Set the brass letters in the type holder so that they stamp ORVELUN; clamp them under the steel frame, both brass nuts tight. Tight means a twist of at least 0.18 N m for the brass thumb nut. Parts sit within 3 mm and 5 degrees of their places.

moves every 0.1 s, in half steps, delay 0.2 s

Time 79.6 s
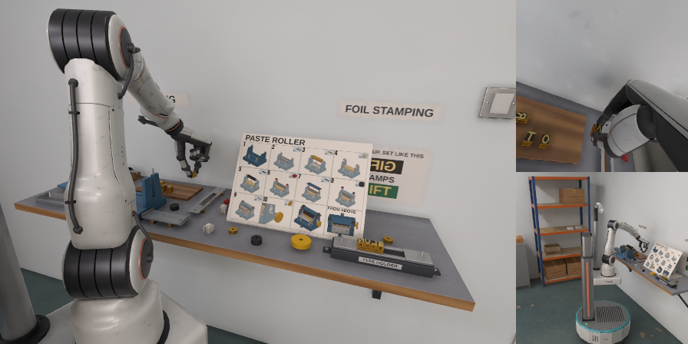C519 R441586497502600505559495580004t522549676i523583677m509565589r486560580l469559572e436491369

R570482395494548500500
R575488398496550501500
R582490403496552501500
R589494413494554500500
R597498419494558500500
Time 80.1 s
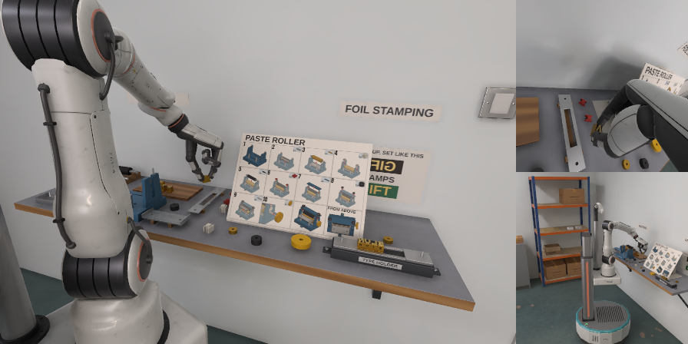C519 R460581469502600504588497547004t522549676i523583677m509565589r486560580l469559572e438489349

R603502430496558501500
R610504434497560500500
R613506437496562498500
R614508439496562498500
R613508440497562500500
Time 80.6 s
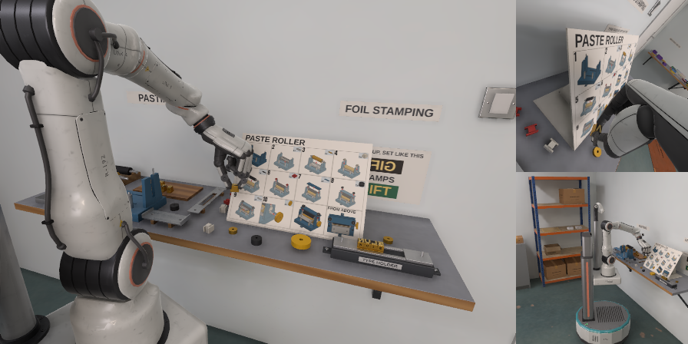C519 R487581450500600502600500495004t522549676i523583677m509565589r486560580l469559572e437490346

R613508440497562500500
R613508440497560497500
R613508440497560497500
R610508443499558499500
R610510443499558499500
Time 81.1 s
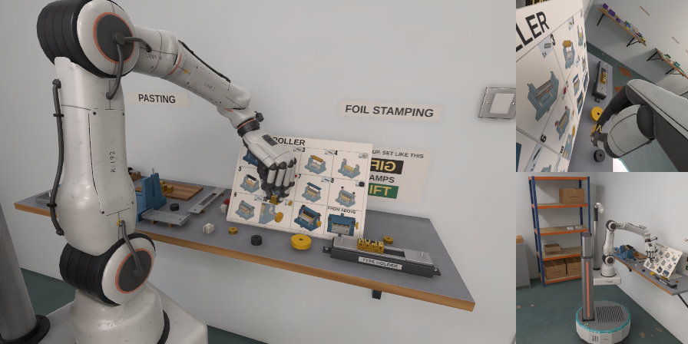C519 R517583434499600501581501442004t522549676i523583677m509565589r486560580l469559572e441490358

R605510447499556499500
R606510448499558499500
R606512448500556500500
R604512448500554500500t502513496r500501499
R602510449500554497500
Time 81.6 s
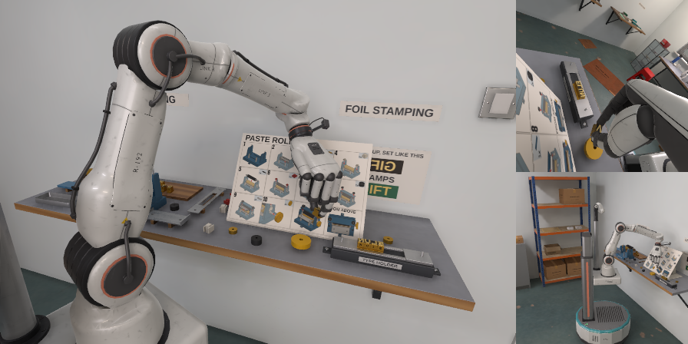C519 R546585420499600502539502408004t522549676i523583677m509565589r486560580l469559572e457494373

R601510451500554497500
R598512450501552499500
R595514453501550499500
R577518461503542497500
R558522469504532496500
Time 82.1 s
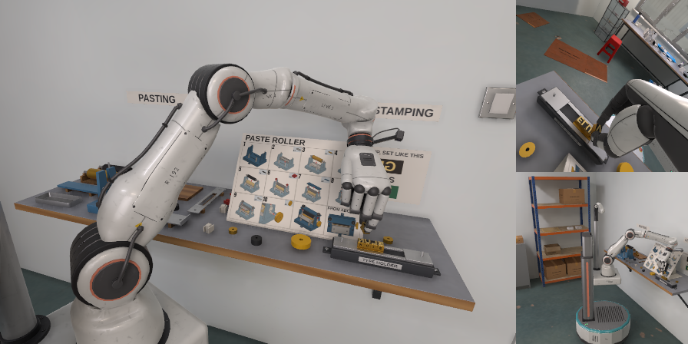C519 R574589407500600503489503401004t522548676i523583677m509565589r486561579l469559572e484508382

R540522478504520496500
R522522489506512498500
R509516495504506496500
R501510499504500496500
hold
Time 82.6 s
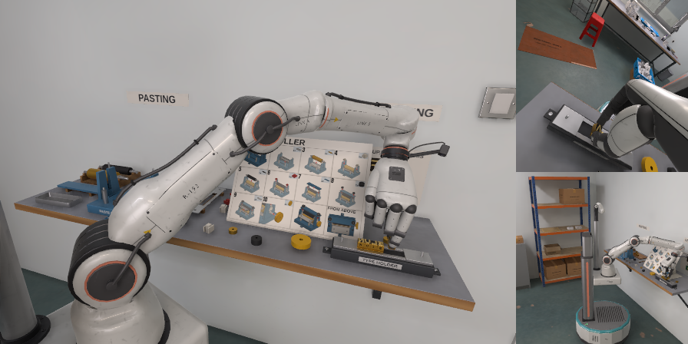C519 R587596401502600507466507406004t522548676i523583677m509565589r486561579l469559572e500522383

R497498500
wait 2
R497498500
hold
R494498500
R494498500
